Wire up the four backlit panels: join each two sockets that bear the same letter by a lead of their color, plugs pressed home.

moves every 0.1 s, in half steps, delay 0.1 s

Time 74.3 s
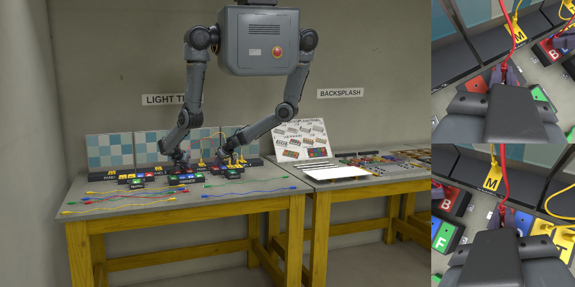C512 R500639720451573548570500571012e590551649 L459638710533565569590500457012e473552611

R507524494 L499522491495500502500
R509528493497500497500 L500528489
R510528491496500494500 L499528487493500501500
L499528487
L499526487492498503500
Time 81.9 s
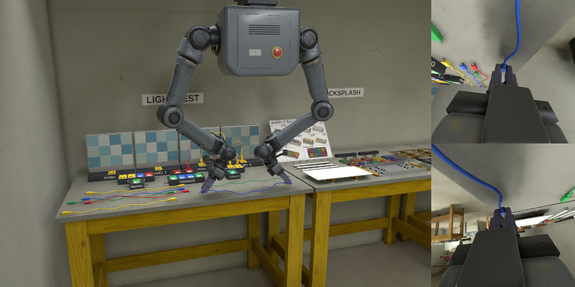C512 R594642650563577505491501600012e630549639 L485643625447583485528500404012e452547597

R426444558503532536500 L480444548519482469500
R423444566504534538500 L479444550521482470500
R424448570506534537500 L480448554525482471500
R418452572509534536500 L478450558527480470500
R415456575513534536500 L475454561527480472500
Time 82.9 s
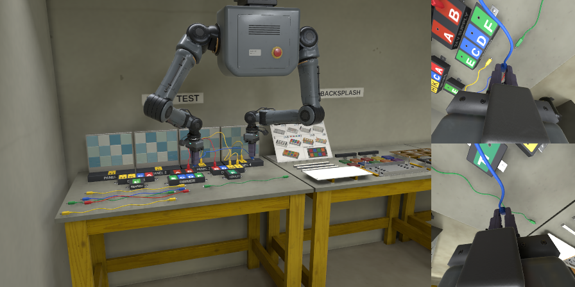C512 R547617691495600504556500583012e612553625 L472617658504598521568513428012e446536567

R419488571525534530500 L476486559522480468500
R422496568525534528500 L476494557522482468500
R428504564528534527500 L478502554524482469500
R433510559531534526500 L479508550526482469500
R440520551532534522500 L484516545527482472500
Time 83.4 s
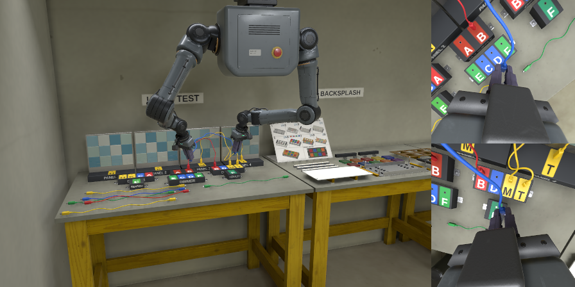C512 R528615708477593530578500562012e614553638 L466615672524588542581505442012e447537568

R446528547533534520500 L485524541528482475500
R452540543532532517500 L489536537528484479500
R458548539530528512500 L490546535527486483500
R468554530521518507500e429496516 L495552528518488488500
R479556524512510503500 L498554521510492496500
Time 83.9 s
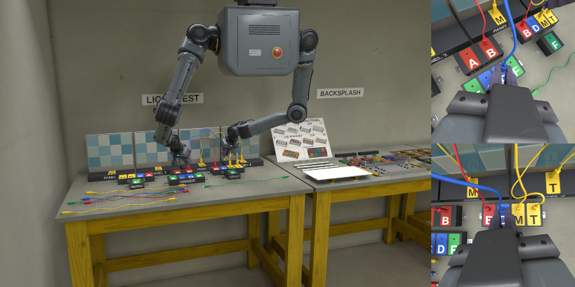C512 R512627721476575562593500536012e599552650 L463626683532567567590500456012e455543573

R491546516 L503544514
R496530505 L502528505500500500500
R500516500500500500500 L499514502
R501506498 L500504500
hold
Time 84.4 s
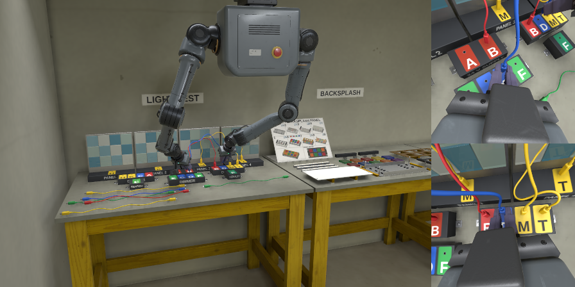C512 R511634723477573564594500534012e592551651 L463633685532565569591500458012e457545577

hold
hold
hold
R500504500 L500506500
R502508501499500502500 L500512500
R502512501 L500514500
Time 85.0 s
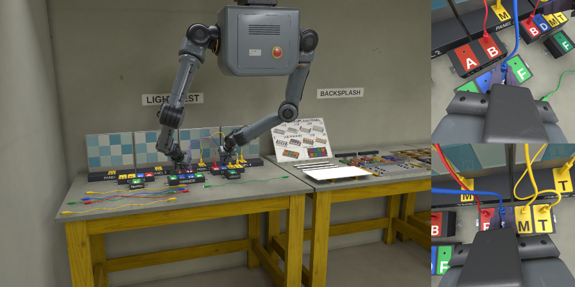C512 R511634723477573564594500534012e592551651 L463634685532566568591500458012e457545578

R502514501 L500514500
R497512501 L500512500
R498510499 L499510502
R501510498 L500512500
R503514497498500499500 L500512496498500499500
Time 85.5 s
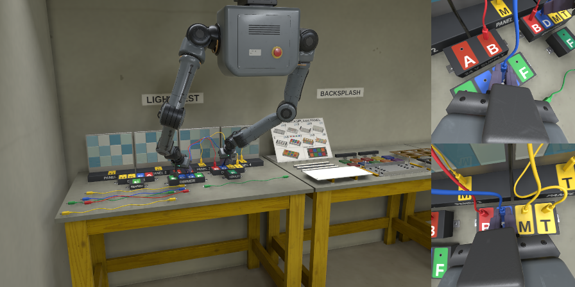C512 R511637723476573564594500534012e590551651 L463638685532565569590500457012e457546580

R504518495496500498500 L499518493
R505522493 L499524491495500502500
R506528492494500498500 L498526488
R508530490 L499526487492500503500
R508528490 L499528487
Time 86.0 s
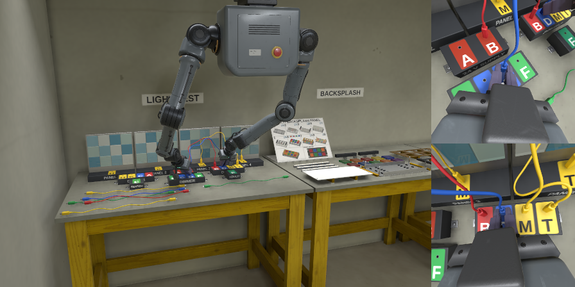C512 R511639723476573565594501534012e588550651 L463639685533564569590500457012e457546581

L499528487492498503500
R505522493 L500520489492498503500
R504514495495498496500 L499512493495498502500
R503506499497498497500 L500506496
R500500500498500499500 L498498499497498501500
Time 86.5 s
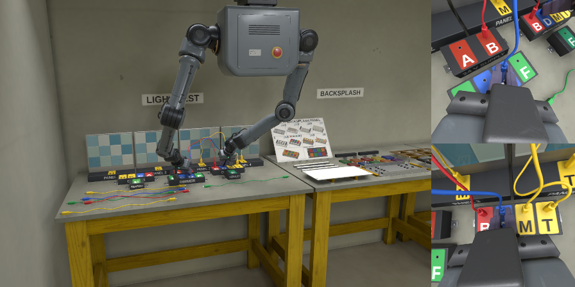C512 R511639723476572565594500534012e589551651 L463640685533564569590500457012e457546581

R500498500
hold
hold
hold
L498498499
R500500500 L500500500
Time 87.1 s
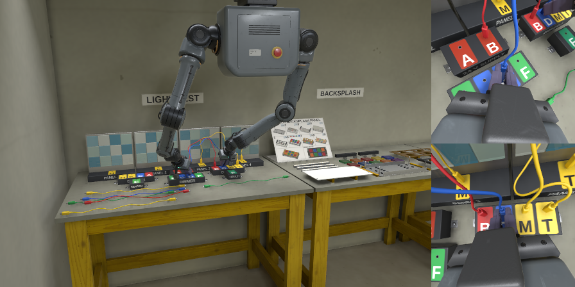C512 R511639723476573564594500534012e589551651 L463639685532565569591500458012e457546581

hold
hold
hold
R500500500500500500510 L500500500500500500510
hold
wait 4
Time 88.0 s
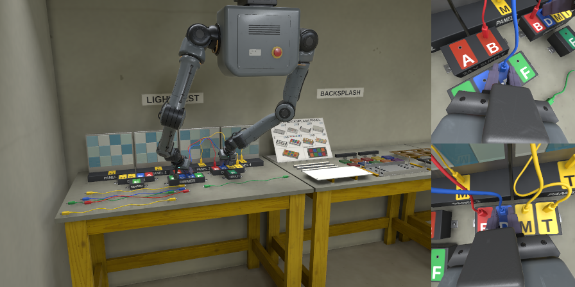C512 R511639723476573564594501534022e589550651 L463639685532565569591500458022e457546581

hold
R502494496 L497494497
R504486491 L495484491
R513476484494498498500 L494474482492502503500
R524466478487496495500 L495466476486502507500
R534466475478490491500 L498464478480506511500
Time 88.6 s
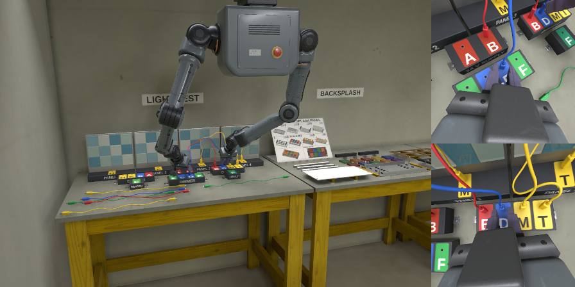C512 R514634720477576560594500535022e597552649 L462634682531569565590500457022e456544575

R543472474470480488500 L504470476472510515500
R550476479469472485500 L508476480469514518500
R555480482468466483500 L514482482467518521500
R560488481469462481500 L514488482469518522500
R566494482470462479500 L517492481469520522500
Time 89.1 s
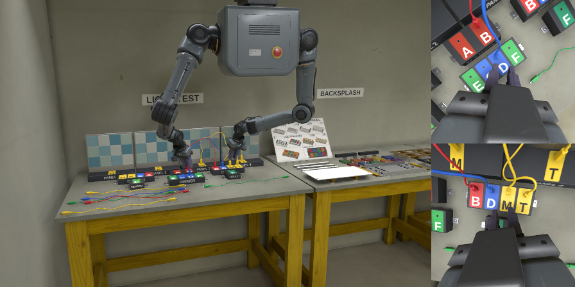C512 R528627714478593530581500559022e611552646 L464628676523589539583502445022e449541576

R571500480471462475500 L521498481470520525500
R573504480472462473500 L522502483472520527500
R576508477475464472500 L525506482472520525500
R579512476477464471500 L527510483472520525500
R581516477478462469500 L530514480473520528500
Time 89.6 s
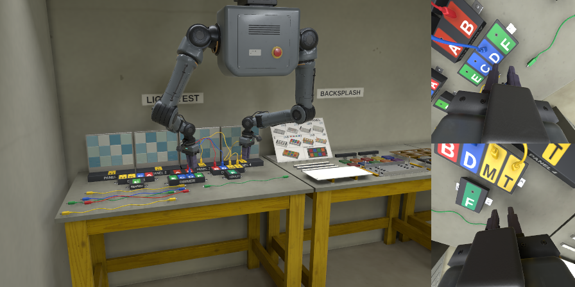C512 R547628708495600505558499581022e608553644 L470628671507599512572503431022e448544586

R581518477481462466500 L529516482475520529500
R579520476484462465500 L527520481475520529500
R582522475484462465500 L530522480475520529500
R582524475488464465500 L532522481475520529500
R580524474493464465500 L530522480476520531500
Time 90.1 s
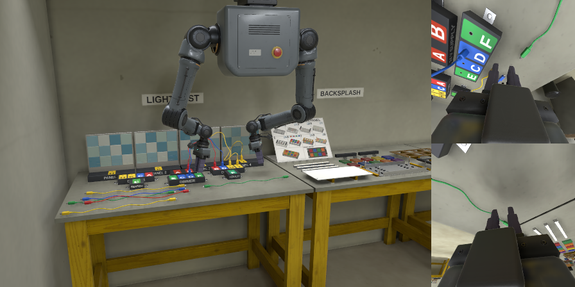C512 R572634702531595494521500598022e612552649 L479634665477597488554502416022e459550602

R579524472496464464500 L528524479480520533500
R578526474496464464500 L526526478481520531500
R573528474499464465500 L524526478483518532500
R569526474503464467500 L524526479484518533500
R562522476504468469500 L518524482488516530500
